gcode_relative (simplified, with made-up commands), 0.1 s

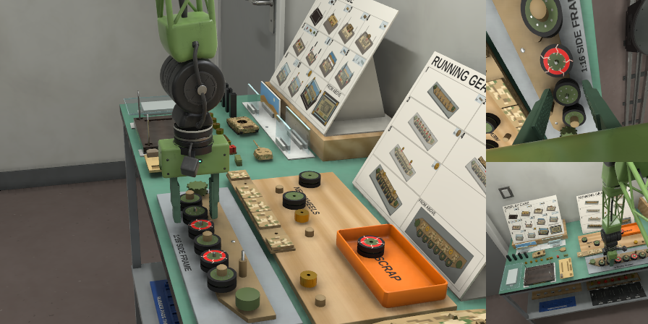R 766 26 31, 0 0 -100, -100 2 0, 53. Base. Camera 559 -1020 580, 25 89 -39, 96 -27 0

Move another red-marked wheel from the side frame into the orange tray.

G91 G1 X0.9 Y-0.3 Z7.2
